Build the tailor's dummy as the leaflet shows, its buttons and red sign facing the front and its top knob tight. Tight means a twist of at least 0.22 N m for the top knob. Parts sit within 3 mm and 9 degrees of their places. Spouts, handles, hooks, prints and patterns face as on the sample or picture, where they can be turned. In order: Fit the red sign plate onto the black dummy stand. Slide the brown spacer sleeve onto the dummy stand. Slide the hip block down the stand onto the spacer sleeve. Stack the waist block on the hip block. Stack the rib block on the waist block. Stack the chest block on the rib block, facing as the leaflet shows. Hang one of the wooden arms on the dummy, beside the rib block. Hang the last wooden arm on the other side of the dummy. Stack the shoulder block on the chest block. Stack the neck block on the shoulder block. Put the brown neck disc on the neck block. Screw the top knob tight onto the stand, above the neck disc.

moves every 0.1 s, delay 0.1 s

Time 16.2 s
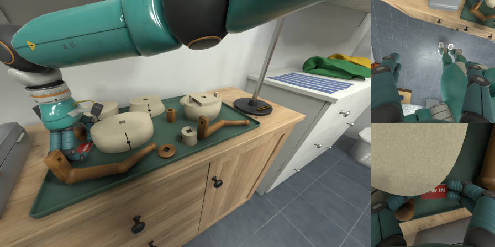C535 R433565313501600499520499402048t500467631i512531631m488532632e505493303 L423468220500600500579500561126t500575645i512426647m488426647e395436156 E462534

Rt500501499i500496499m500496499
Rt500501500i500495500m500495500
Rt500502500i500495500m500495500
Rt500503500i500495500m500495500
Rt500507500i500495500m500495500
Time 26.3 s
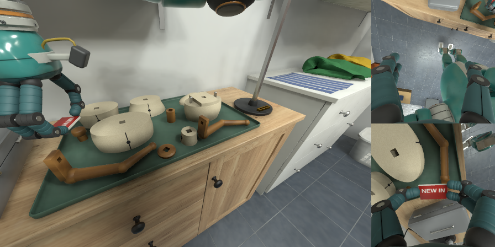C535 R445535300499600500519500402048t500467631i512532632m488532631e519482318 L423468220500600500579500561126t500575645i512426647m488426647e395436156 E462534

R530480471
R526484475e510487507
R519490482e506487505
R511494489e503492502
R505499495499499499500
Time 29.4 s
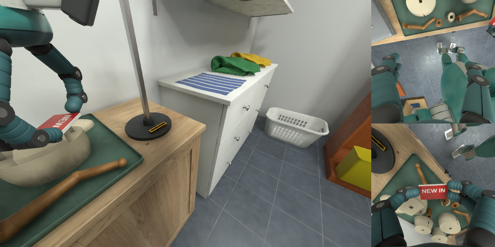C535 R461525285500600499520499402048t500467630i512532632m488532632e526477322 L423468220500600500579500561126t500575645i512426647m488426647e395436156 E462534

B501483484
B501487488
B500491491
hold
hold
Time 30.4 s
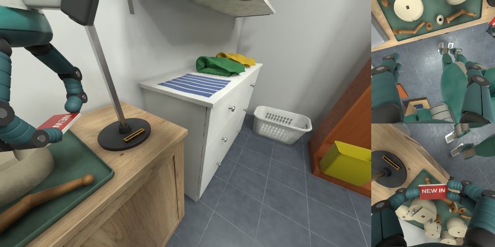C535 R461525285500600499520499402048t500467630i512532632m488532632e526477322 L423468220500600500579500561126t500575645i512426647m488426647e395436156 E462534

hold
R502498502500503499500
R505497504501508497500
R510496508501515494500e503485503
R515495511500521492500e505481504
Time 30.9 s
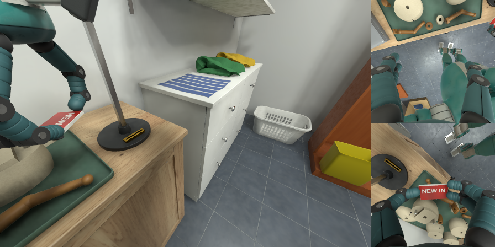C535 R463524286503600500512499401048t500467630i512532632m488532632e526474323 L423468220500600500579500561126t500575645i512426647m488426647e395436156 E462534

R518494515499526489500e509480505
R521494516497530488500e511481505
R521493518496532488500e515485506
R521495518495532488500e517485506
R519498517493531488500e517491506
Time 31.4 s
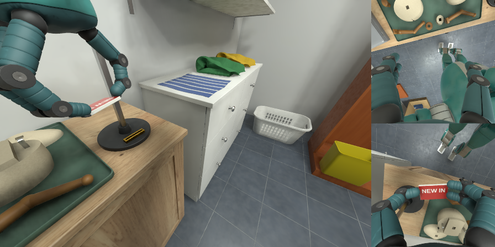C535 R472521293519598491465498406048t500467630i512532632m488532632e531466325 L423468220500600500579500561126t500575645i512426647m488426647e395436155 E462534

R515501517492531489500
R512506517491532490500
R510508517490532492500
R508510516489531493500
R507512516489531495500
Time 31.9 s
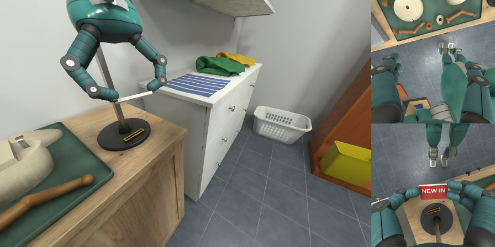C535 R481522302524590463418498442048t500467630i512532632m488532632e541467328 L423468220500600500579500561126t500575645i512426647m488426647e395436156 E462534

R504516519488532496500
R500519522488532497500
R496523525487531499500
R493525527487531501500
R493526528488532502500
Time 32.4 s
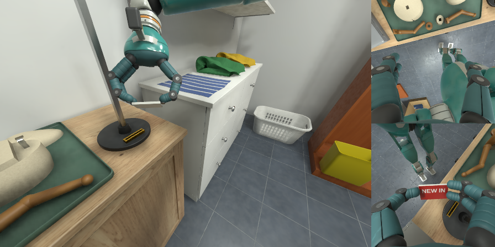C535 R481532313495575434400497504048t500467630i512532632m488532632e555479330 L423468220500600500579500561126t500575645i512426647m488426647e395436155 E462534

R493525526488532503500
R492522521488532505500
R492517515489532507500e531514496
R493511508490532508500e536501497
R494507503491532509500e538498496
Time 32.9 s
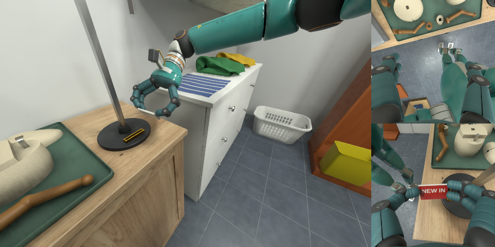C535 R476543324454560434417497555048t500467630i512532632m488532632e566487328 L423468220500600500579500561126t500575645i512426647m488426647e395436155 E462534

R494506500492531510500e539501494
R493504498493532511500e536504492
R493504498494532512500e533510489
R493503499495532513500e530522484
R493505498497530512500e527541477
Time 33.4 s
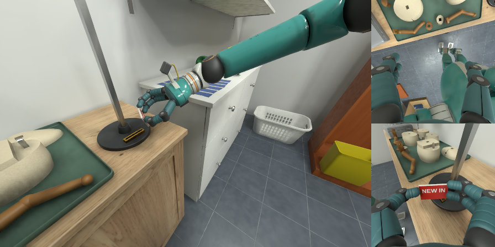C535 R471545325414539466462496592048t500467630i512532632m488532632e585488324 L423468220500600500579500561126t500575645i512426647m488426647e395436155 E462534

R492506497498529511500e525561466
R492505498500528512500
R493504499501528512500
R494503501502528511500
R494504501503526510500
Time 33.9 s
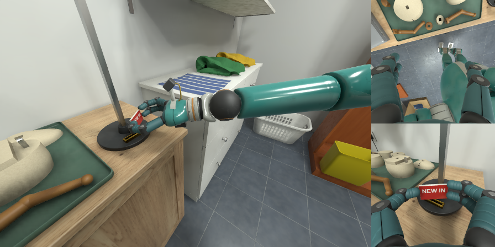C535 R466547325403518515515497599048t500467630i512532632m488532632e595521303 L423468220500600500579500561126t500575645i512426647m488426647e395436156 E462534

R493504500503525510500
R493506500503522509500
R494507500504518507500
R496507499503512504500
R498506499501506501500
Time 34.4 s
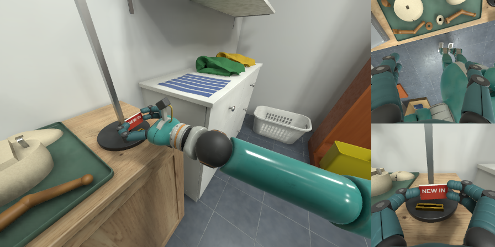C535 R464549326416502554554497584048t500467630i512532632m488532632e579550259 L423468220500600500579500561126t500575645i512426647m488426647e395436156 E462534

R499504499500502501500
hold
R499500500500500500500
hold
hold
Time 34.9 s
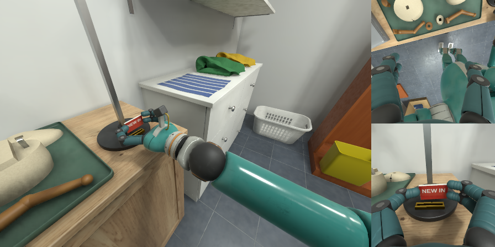C535 R463551326419500559559497581048t500467630i512532632m488532632e574552252 L423468220500600500579500561126t500575645i512426647m488426647e395436156 E462534

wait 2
R500500499
R499501498500500499500
R498502498500501498500
R498503498501501498500
R498504497501501497500
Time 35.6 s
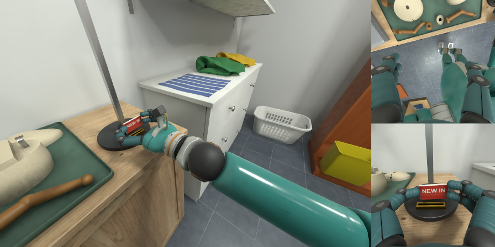C535 R463551325419501559559496581048t500467630i512532632m488532632e574552251 L423468220500600500579500561126t500575645i512426647m488426647e395436156 E462534

R498504497501501497500
R498503497501501498500
R499504498500501498500
R499505499
R499504499500500499500
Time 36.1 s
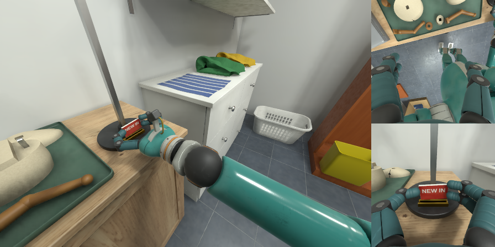C535 R462553324420504560560492580048t500467630i512532632m488532632e572552249 L423468220500600500579500561126t500575645i512426647m488426647e395436156 E462534

R500504500
R500504500t500502500i500497498m500497499
R500505500
R500504500
R500504500
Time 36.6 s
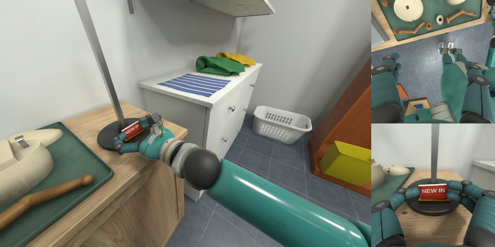C535 R462556324420504560560492580048t500467630i512532631m488532631e571552248 L423468220500600500579500561126t500575645i512426647m488426647e395436156 E462534

R500504500
R500503500
hold
hold
hold
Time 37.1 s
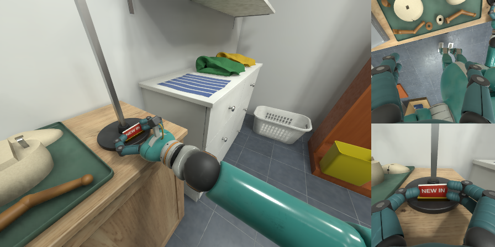C535 R462557324420504560560492580048t500467631i512532631m488532631e571552248 L423468220500600500579500561126t500575645i512426647m488426647e395436156 E462534

hold
Rt500502501i500498501m500499501
Rt500496507i500506508m500507508
Rt500481515i500521515m500522515
R500500500t500466514i500534514m500535514
Rt500467508i500530508m500530508
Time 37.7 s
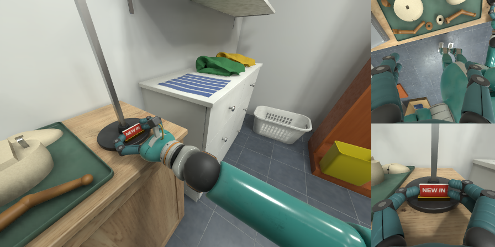C535 R462557324420505560560492580073t500456642i512546643m488546643e571552248 L423468220500600500579500561126t500575645i512426647m488426647e395436156 E462534

hold
Rt500489499m500507499
Rt500494499i500506500m500505499
Ri500504499
hold
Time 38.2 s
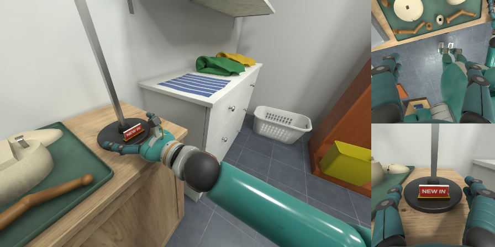C535 R462557324420504560560492580126t500426646i512571647m488571647e571552247 L423468220500600500579500561126t500575645i512426647m488426647e395436156 E462534

hold
Ri500501500
hold
hold
hold
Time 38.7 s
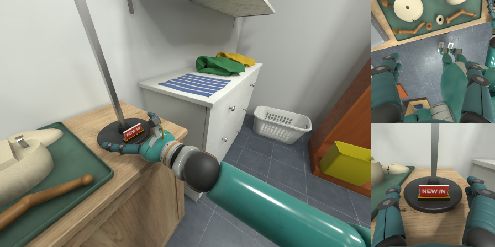C535 R462557324420504560560492580126t500425646i512574646m488574647e571552247 L423468220500600500579500561126t500575645i512426647m488426647e395436156 E462534

hold
hold
hold
hold
R502500499 L499504501499497499500t500494500i500506500m500506500
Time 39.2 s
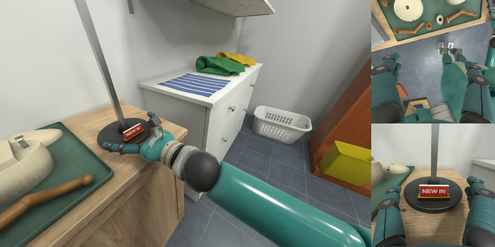C535 R462557324420504560560492580126t500425646i512574647m488574647e571552247 L423468220500600500579500561126t500575645i512426647m488426647e395436156 E462534

R504499497 L498509503499493499500t500488500i500512500m500512500
R509495493 L495518508497487497500t500488500i500512500m500512500
R514490491 L493527511496481495500t500490500i500511500m500511500
R522486492 L490537515495475494500t500493500i500511500m500511500
R529481494 L489542517495472493500t500495500i500511500m500511500
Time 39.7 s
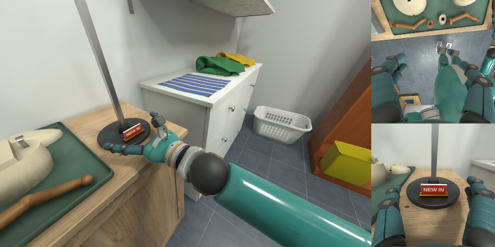C535 R465555321420505560560492580126t500425646i512574647m488574647e575552246 L421475223505600496567499574105t500562646i512439647m488439647e394438157 E462534

R538480497e542490505 L489545518495470491500t500495500i500511500m500511500
R545480500e548485506 L490546518496469490500t500494500i500511500m500511500
R549481503 L490546518498469490500t500492500i500511500m500511500
R551482505 L490545517499470491500t500492500i500511500m500511500
R552484505 L489545517500470491500t500491500i500512500m500512500
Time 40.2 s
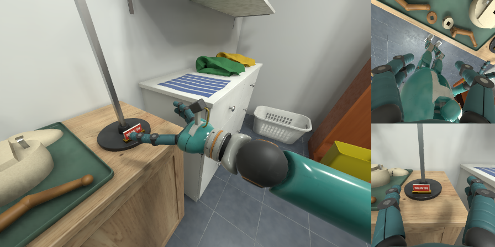C535 R487545320420505560560492580126t500425646i512574647m488574647e598546247 L416499232525597496517500599080t500553646i512456647m488456647e390447161 E462534

R551483505 L488543518502470490500t500491500i500511500m500511500
R551483505 L486539520503469490500t500491500i500505500m500505500e498513496
R552483505 L483535521504469490500t500491500i500504500m500504500e499511497
R552484505 L480530522505470491500t500489500
R552483505 L478526523505470492500t500493499i500508499m500508499
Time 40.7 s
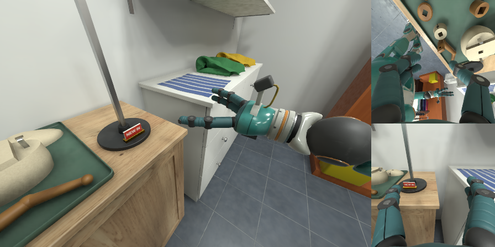C535 R518535323420505560560492580126t500425646i512574647m488574647e626525243 L408523245540589520456500590053t500538646i512468647m488468647e389456159 E462534

R552485505 L476526525505473493500t500497500i500501500m500501500
R551484506 L473522526506476495500t500494499i500504499m500504499
R551484506 L470519527505482496500t500498500i500498500m500498500
R551484505e516465480 L469517526504487497500i500498500m500498500
R546486505e511471482 L473516522503491499500
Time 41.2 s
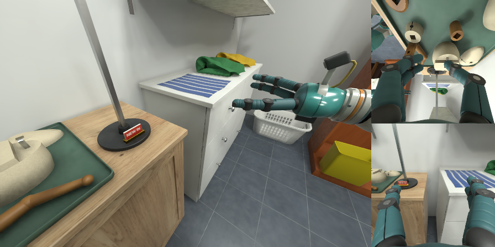C535 R543528326420505560560492580126t500425646i512574647m488574647e638508236 L396534257537583543424500565041t500530645i512473646m488473646e387463162 E462534

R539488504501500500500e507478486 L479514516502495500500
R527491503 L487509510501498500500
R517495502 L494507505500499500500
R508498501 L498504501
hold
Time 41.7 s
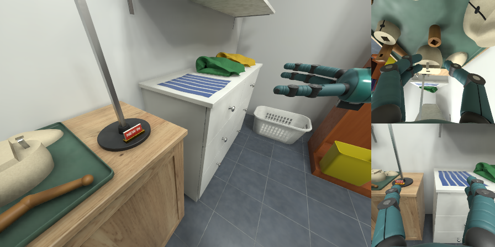C535 R561522327420505560560491580126t500425646i512574647m488574647e642496230 L386541265534581548418500558043t500531646i512470647m488470647e386469169 E462534

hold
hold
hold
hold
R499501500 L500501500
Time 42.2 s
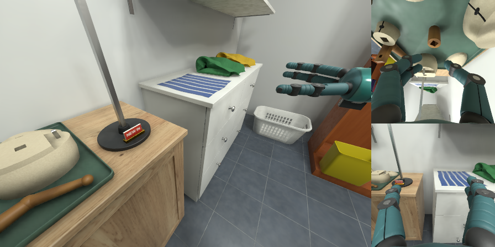C535 R562521327420504560560491580126t500425646i512574647m488574647e642496229 L386541265534581548418500558043t500531646i512470647m488470647e386469169 E462534

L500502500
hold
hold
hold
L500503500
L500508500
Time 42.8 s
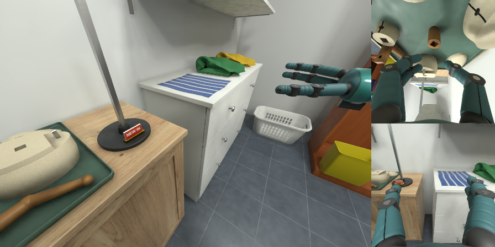C535 R561522327420504561560491580126t500425646i512574647m488574647e642496229 L386541265534581548418500558043t500531646i512470647m488470647e386470169 E462534

L499516500
L499522500
L499526499
L500526500
L500523500
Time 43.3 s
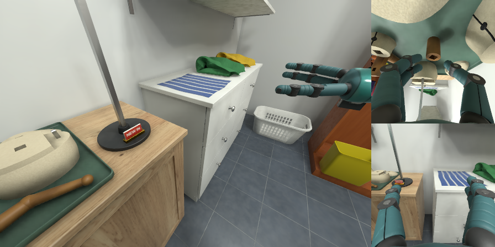C535 R561522327421504561560491580126t500425646i512574647m488574647e642496229 L385552265534581548418500558043t500531646i512470647m488470647e386474171 E462534

L500518500
L499512500
L500506500
L500502500
hold
